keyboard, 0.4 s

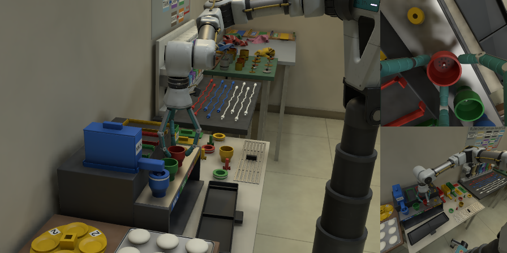R -22 556 1178, 0 100 0, 29 0 -96, 49, tips 0 -30 199, 27 17 199, -27 16 199. Base. Camera 742, 1 37 93, 100 -3 0

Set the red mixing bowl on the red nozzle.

> f1 z7 thumb 0 -4 0 index 4 2 -1 middle -4 2 -1
